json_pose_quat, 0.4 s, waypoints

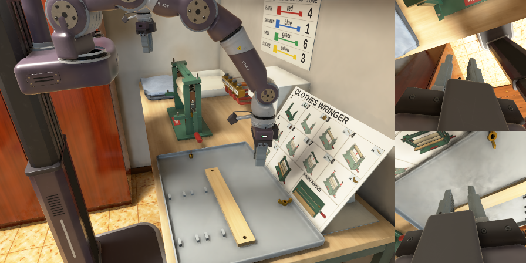R 508 -369 114, 0 0 -100, -39 -92 0, 29. L 308 302 350, 1 0 -100, -57 -82 0, 29. Base. Camera 106 -969 592, 28 84 -47, 94 -33 -3
{"right": {"position": [0.508, -0.369, 0.114], "rotation": [0.000, 0.980, -0.201, -0.002], "gripper": 0.029}, "left": {"position": [0.308, 0.302, 0.350], "rotation": [0.000, -0.955, 0.296, -0.003], "gripper": 0.029}, "base": [0.000, 0.000, 0.000]}

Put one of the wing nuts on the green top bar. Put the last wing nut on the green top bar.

{"right": {"position": [0.508, -0.370, 0.112], "rotation": [-0.001, 0.980, -0.201, -0.002]}, "left": {"position": [0.309, 0.299, 0.350], "rotation": [0.001, -0.955, 0.296, -0.002]}, "base": [-0.019, -0.109, 0.084]}
